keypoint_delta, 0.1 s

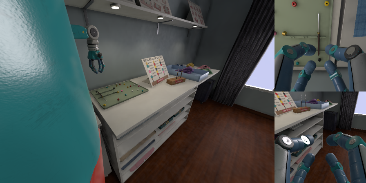R 223 260 13, 44 1 90, 64 70 -31, 30, tips 0 -22 123, 22 0 123, 0 21 123, -22 0 123. L -260 165 600, 0 100 0, -9 0 -100, 24, tips 0 19 124, 18 0 123, 0 -19 123, -18 0 124. Base. Head 58 28. Camera 406, 0 47 88, 100 0 0

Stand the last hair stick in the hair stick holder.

R499500500504503498498496501t500500500i500500500m500500500r500500500 L496527505500500496501500505i500500500m500500500r500500500 B500500500
